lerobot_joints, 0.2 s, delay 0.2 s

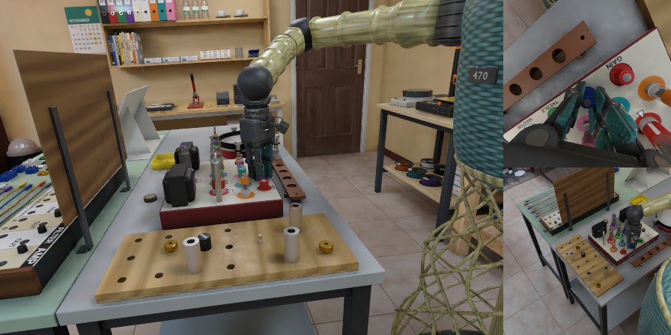R joints 93 61 70 126 -98 -76 117, 577 -251 73, -1 -1 -100, 77 63 -1, 18. Torso joints 678. Base. Camera 658 527 361, -7 -94 -33, -99 10 -6
{"j1.pos": 93.4, "j2.pos": 60.6, "j3.pos": 70.4, "j4.pos": 125.7, "j5.pos": -98.4, "j6.pos": -76.1, "j7.pos": 116.7, "grip.pos": 16, "t1.pos": 677.6, "forward.pos": 0.0, "left.pos": 0.0, "turn_left.pos": 0.0}

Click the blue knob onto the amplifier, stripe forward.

{"j1.pos": 93.4, "j2.pos": 60.5, "j3.pos": 70.4, "j4.pos": 125.6, "j5.pos": -98.4, "j6.pos": -76.0, "j7.pos": 116.7, "grip.pos": 26, "t1.pos": 678.3, "forward.pos": 0.0, "left.pos": 0.0, "turn_left.pos": 0.0}
